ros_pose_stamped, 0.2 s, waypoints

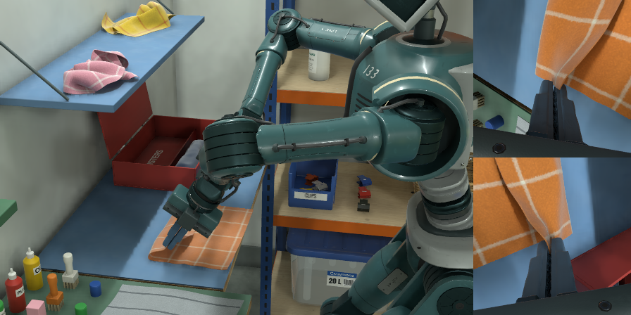R 499 -121 48, 53 0 -85, 85 2 53, 2. L 507 133 51, 54 0 -84, -84 0 -54, 2. Base. Camera 150 1269 799, 17 -89 -42, -98 -19 0
right_pose: {position: {x: 0.4994, y: -0.1205, z: 0.0480}, orientation: {x: 0.674, y: 0.686, z: 0.194, w: 0.195}}
right_gripper: {position: 0.0019}
left_pose: {position: {x: 0.5068, y: 0.1327, z: 0.0505}, orientation: {x: -0.677, y: 0.680, z: -0.200, w: 0.199}}
left_gripper: {position: 0.0017}
base: {forward: 0.0000, left: 0.0000, turn_left: 0.000}

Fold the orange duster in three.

right_pose: {position: {x: 0.4790, y: -0.1197, z: 0.0157}, orientation: {x: 0.665, y: 0.677, z: 0.223, w: 0.223}}
right_gripper: {position: 0.0000}
left_pose: {position: {x: 0.4873, y: 0.1327, z: 0.0168}, orientation: {x: -0.667, y: 0.669, z: -0.234, w: 0.231}}
left_gripper: {position: 0.0000}
base: {forward: 0.0003, left: -0.0002, turn_left: 0.000}
